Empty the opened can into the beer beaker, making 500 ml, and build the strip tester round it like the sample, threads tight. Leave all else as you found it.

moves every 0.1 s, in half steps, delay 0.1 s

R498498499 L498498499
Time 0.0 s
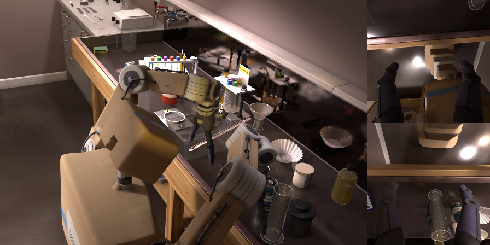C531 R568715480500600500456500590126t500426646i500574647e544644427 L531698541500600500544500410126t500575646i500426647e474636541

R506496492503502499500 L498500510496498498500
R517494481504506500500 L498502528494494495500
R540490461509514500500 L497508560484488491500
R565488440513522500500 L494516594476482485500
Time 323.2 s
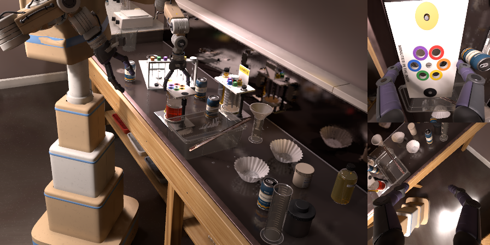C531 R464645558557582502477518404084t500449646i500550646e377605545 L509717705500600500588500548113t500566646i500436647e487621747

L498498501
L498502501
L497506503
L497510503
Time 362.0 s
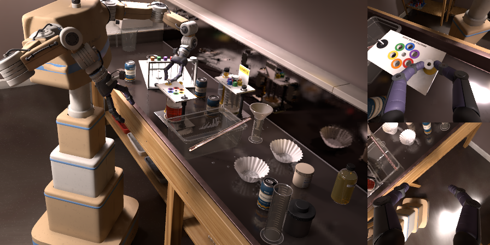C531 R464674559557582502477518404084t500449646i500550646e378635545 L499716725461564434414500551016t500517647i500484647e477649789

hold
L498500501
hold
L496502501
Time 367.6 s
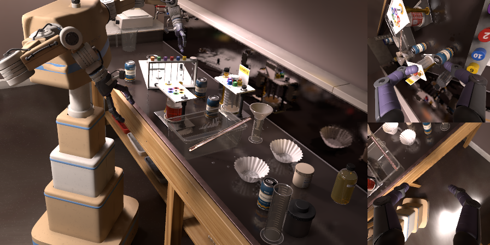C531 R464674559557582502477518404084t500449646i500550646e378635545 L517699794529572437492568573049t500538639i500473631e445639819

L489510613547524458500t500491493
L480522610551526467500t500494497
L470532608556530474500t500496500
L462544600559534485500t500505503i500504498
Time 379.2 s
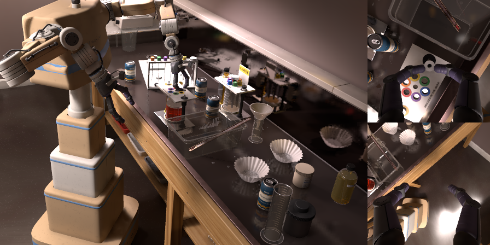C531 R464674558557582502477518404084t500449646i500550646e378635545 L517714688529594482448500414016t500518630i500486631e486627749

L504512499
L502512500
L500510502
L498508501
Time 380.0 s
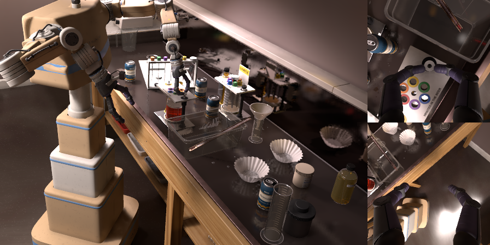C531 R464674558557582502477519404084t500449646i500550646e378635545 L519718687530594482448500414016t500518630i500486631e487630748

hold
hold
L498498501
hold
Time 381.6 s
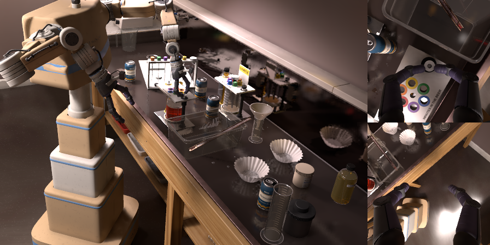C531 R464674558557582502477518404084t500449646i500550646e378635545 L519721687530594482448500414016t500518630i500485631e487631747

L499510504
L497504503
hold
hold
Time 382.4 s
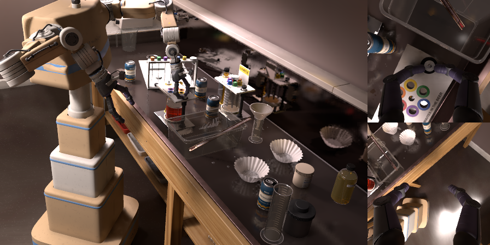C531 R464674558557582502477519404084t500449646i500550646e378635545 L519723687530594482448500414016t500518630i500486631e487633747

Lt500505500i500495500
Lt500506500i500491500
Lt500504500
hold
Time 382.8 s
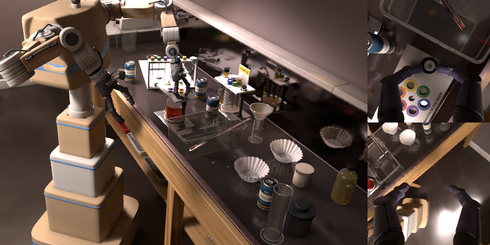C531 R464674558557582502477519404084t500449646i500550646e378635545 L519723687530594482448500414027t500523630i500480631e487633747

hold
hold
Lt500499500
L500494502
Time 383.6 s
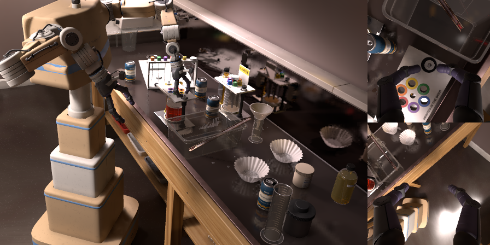C531 R464674558557582502477519404084t500449646i500550646e378635545 L519719687530594482448500414030t500523630i500477631e487631748

L498468501
L497480503
hold
hold
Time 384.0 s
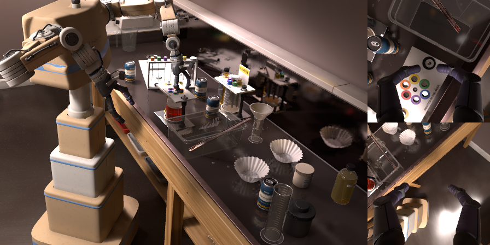C531 R464674558557582502477519404084t500449646i500550646e378635545 L519714687530594482448500414030t500523630i500477631e486628748

hold
Lt500502502i500498502
Lt500513510i500488510
Lt500529516i500469516
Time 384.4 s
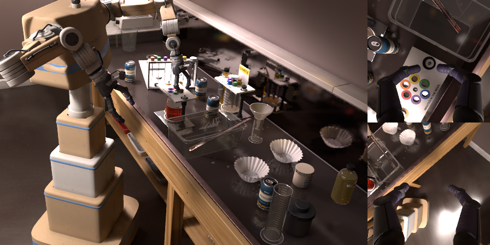C531 R464674558557582502477518404084t500449646i500550646e378635545 L519714687530594482448500414036t500526633i500474634e486627748

Lt500539514i500461514
Lt500535507i500465507
Lt500523500i500476500
Lt500512498
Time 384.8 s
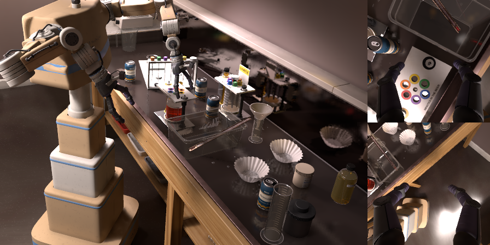C531 R464674558557582502477518404084t500449646i500550646e378635545 L519714687530594482448500414115t500566648i500434648e486628748

hold
hold
Lt500501500
L499494504498498501500t500488501i500511500
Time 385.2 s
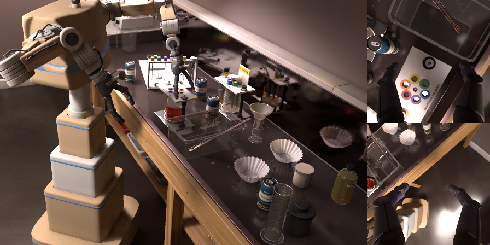C531 R464674558557582502477519404084t500449646i500550646e378635545 L519714687530594482448500414126t500574646i500427647e486628748

L499490504495490505500t500487501
L499480504489480512500t500488500i500511500
L497468505481466518500t500493499i500510499
L496462509476456523500t500495499i500510499
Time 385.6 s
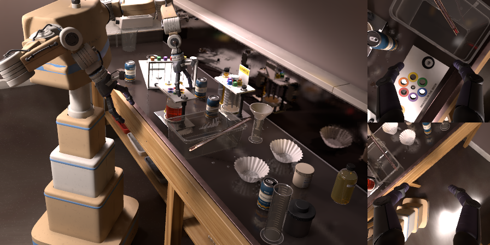C531 R464674558557582502477519404084t500449646i500550646e378635545 L519711687526594479458492410106t500561647i500439647e486627750

L497460512475452527500t500495500i500511500
L498458516475450529500t500494500i500512500
L499458520476450529500t500493500i500512500
L502460525478450530500t500492500i500512500
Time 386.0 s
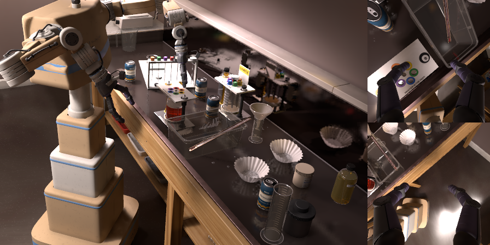C531 R464674558557582502477519404084t500449646i500550646e378635545 L518703689516594470496470405085t500554646i500452647e486627758

L503460530480450532500t500492500i500512500
L502460533479450534500t500492500i500512500
L502460535482450533500t500493500i500512500
L502460542481450535500t500492500i500505500
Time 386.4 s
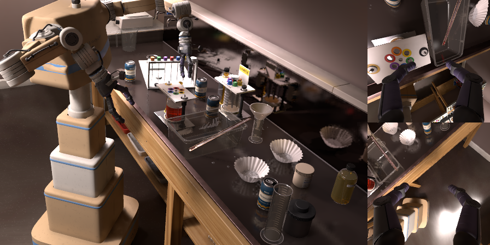C531 R464674558557582502477519404084t500449646i500550646e378635545 L519695695508591460538460416062t500544646i500466647e485628767

L504460544483450535500t500489500i500505500
L503462546483450535500t500488500i500504500
L503464546483452535500t500496500i500502500e487500538
L502464550483452537500t500497499i500508498e482490539
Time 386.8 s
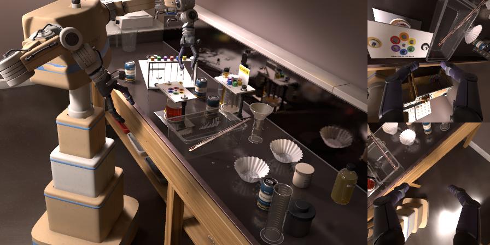C531 R464674558557582502477519404084t500449646i500550646e377635545 L520687703501587450575466443043t500532646i500472647e482628777

L500462549483452537500t500496500i500501500e483496535
L500462551485454537500t500495499i500505499e483500535
L500464553484454539500t500492499i500509498e481498535
L501464554482456539500t500498500i500498500e479498536
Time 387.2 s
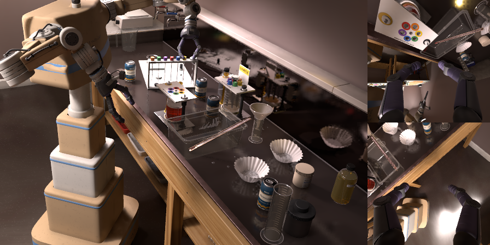C531 R464674558557582502477519404084t500449646i500550646e377635545 L521679714497580440596486477035t500528646i500476646e478628787

L501462556482456539500i500496501e477498538
L501460556482456541500t500502501e474496539
L499462557480456540500
L498462559480456540500
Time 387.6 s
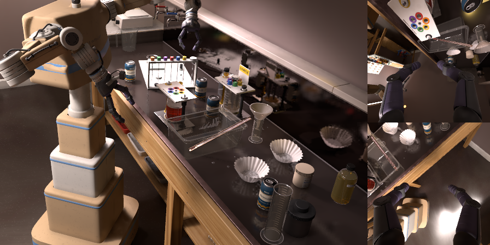C531 R464674559557582502477518404084t500449646i500550646e377635545 L521671725497570429599514510035t500527646i500475646e472627796

L498462561480456542500e472504532
L497464557480460542500e475504529
L497466555478464540500e475504527
L497472545482470533500e478504523
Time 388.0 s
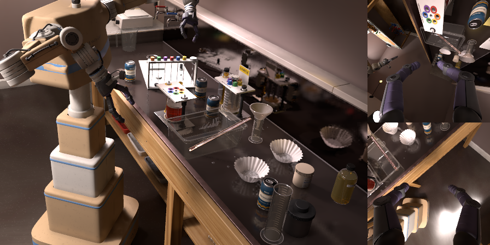C531 R464674559557582502477518404084t500449646i500550646e378635545 L521663737502558419582546534036t500527646i500474647e466629804

L496478532489478522500e484504515
L496488518495488513500e495502505
L497494505e500496500
Le502496499
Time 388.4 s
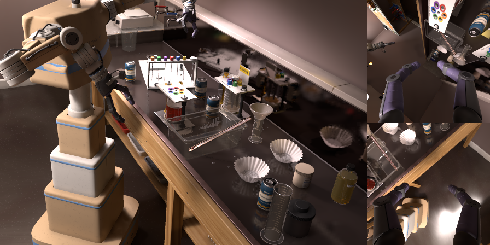C531 R464674559557582502477518404084t500449646i500550646e378635545 L522660744505552415569560541036t500527646i500474647e462630808

hold
hold
hold
hold
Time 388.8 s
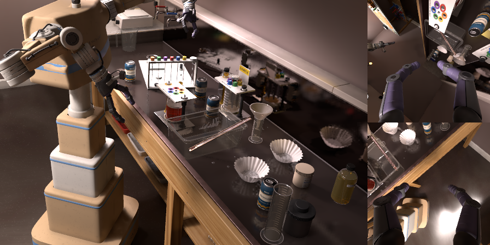C531 R464674559557582502477518404084t500449646i500550646e378635545 L522659743505552415569560541036t500527646i500474647e461629808

L497498497
hold
hold
hold
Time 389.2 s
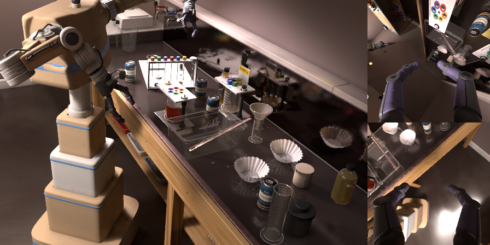C531 R464674559557582502477518404084t500449646i500550646e378635545 L522660743505552415569560541036t500527646i500474647e461629808

B498502500
B491510500
B481520499
L491496510498500500500 B472528499
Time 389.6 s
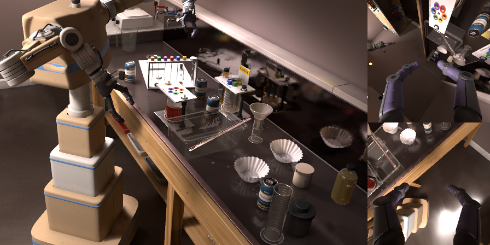C531 R463675560557582503477519405084t500449646i500550646e377635547 L520660745505553415569560541036t500527646i500474647e460629810

B468532499
B468532499
B473528499
B479522500
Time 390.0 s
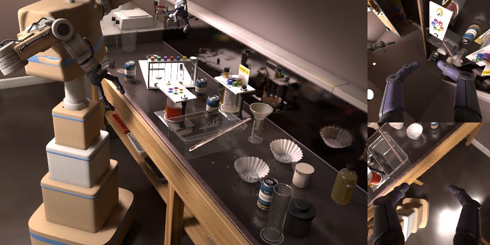C531 R452673579557582502477518404084t500449646i500550646e367635562 L510659763505552414569560540036t500527646i500474647e451630826

B489511500
hold
hold
hold
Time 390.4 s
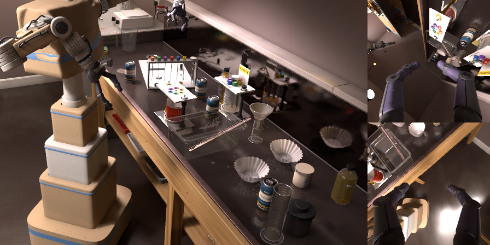C531 R450674583557582502477518405084t500449646i500550646e363635569 L508659767504552415569560540036t500527646i500474647e448629832

hold
hold
hold
hold
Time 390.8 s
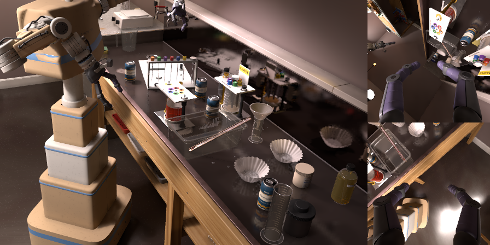C531 R450674583557582502477518404084t500449646i500550646e363635569 L508659767505552415569560540036t500527646i500474647e448630832

hold
R498500500
R496508501e502508500 L496506501e507514496
R496520501e502522500 L496522501e510532494
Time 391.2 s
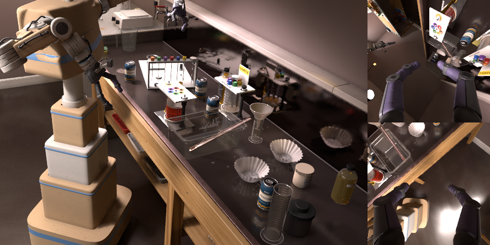C531 R450674583557582502477518404084t500449646i500550646e363635569 L508659767504552415569560540036t500527646i500474647e448630832

R498534501e504536501 L498536500e510546492
R498548500e502546500 L498548500e510556492
R498554500e500550500 L498552500e510560494
R498550500e502548500 L496550499e507558496
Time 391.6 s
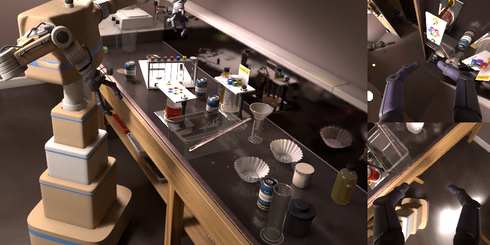C531 R450685583557582502477518404084t500449646i500550646e363644569 L508670767505552415569560540036t500527646i500474647e450642831

R498544501e504546499 L496544499e507552496
R498542501e504546499 L496544501e508552494
R498544501e504548499 L496544501e510552494
R498540500e504542499 L496538499e508546494
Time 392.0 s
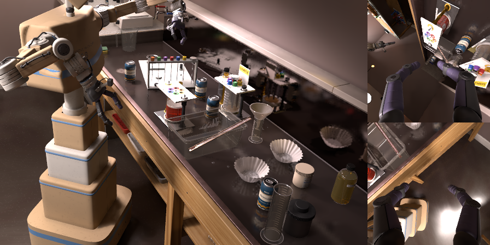C531 R450694583557582502477518404084t500449646i500550646e363652569 L508679767505552415569560540036t500527646i500474647e450651831

R498534500e504536499 L498534500e507540496
R496532499e504536501 L496534499e505538495
R496532501e504536499 L496532499e505538497
R498524501e506532499 L496524501e503530497
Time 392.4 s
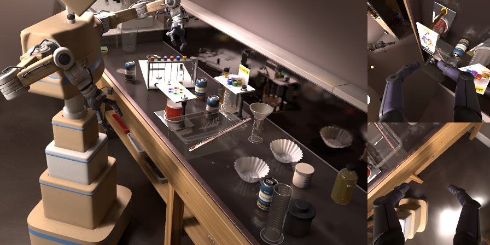C531 R450702583557582502477518404084t500449646i500550646e363660569 L508687767504552415569560540036t500527646i500474647e451660831

Re508522500 Le505518495
hold
hold
hold
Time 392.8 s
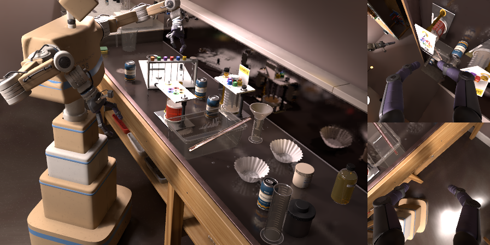C531 R450704583557582502477518405084t500449646i500550646e363665569 L508690767505552415569560540036t500527646i500474647e451664830

hold
L498496508497494505500
L497490520492488515500e492498508
L495484538486480525500e479494518
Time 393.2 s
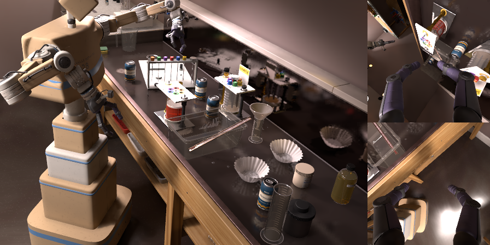C531 R450704583557582502477518404084t500449646i500550646e363665569 L508689769506550414564565541036t500527646i500474647e450664832

L496478550480472534500e469496526
L496474561474466541500e461500528
L496470569471464546500e460500530
L494470568471466546500e463502526
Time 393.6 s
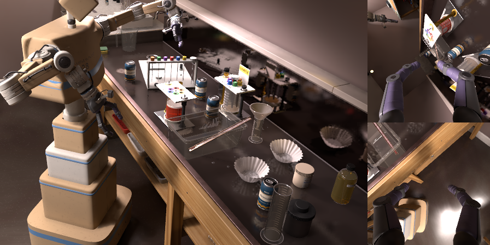C531 R450704583557582502477518404084t500449646i500550646e364665569 L508684779512539409537584540036t500527646i500474647e444664836

L494472568469466546500e460510523
L494472570469466546500e460512521
L494476570469468546500e465512518
L494482568468470548500e474512514
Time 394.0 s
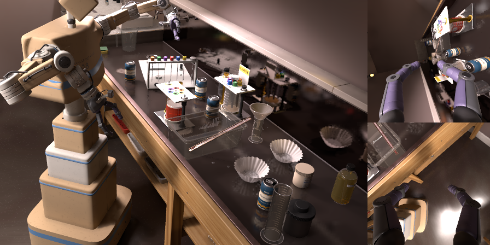C531 R450704583557582502477518404084t500449646i500550646e364665569 L507678794525524406497597524036t500527646i500474647e435665842

L494488568468472550500e479508511
L495498567470472550500e481508510
L495506563472474549500e482510508
L496522559473474551500e479512509
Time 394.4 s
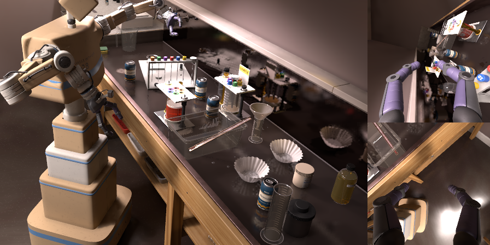C531 R450704583557582502477518404084t500449646i500550646e364665569 L507677809538514409459591497036t500527646i500474647e430667845

L498532553475476554500e484510507
L499550547480476557500e488508505
L503566540486476558500e496506501
L505580532493478558500
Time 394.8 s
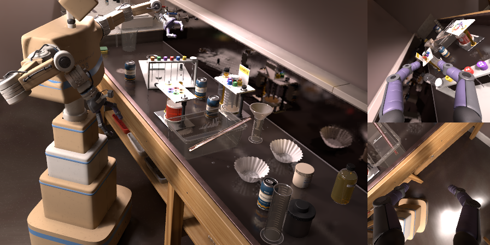C531 R450704583557582502477518404084t500449646i500550646e364665569 L508689821549519415427562471036t500527646i500474647e426670846

L504594526498478561500
L501608515507482557500
L499618506516486553500
L500622502521488552500
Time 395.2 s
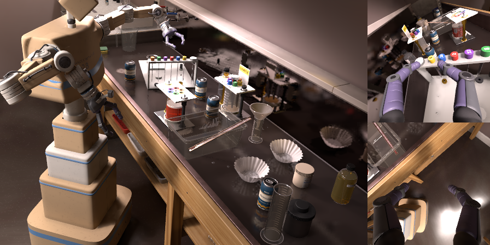C531 R450704583557582502477518404084t500449646i500550646e364665569 L509712825547542423412528462036t500527646i500474647e428671845

L500620500521488548500
L501618496520490544500
L501608494517492539500
L502588490512494526500
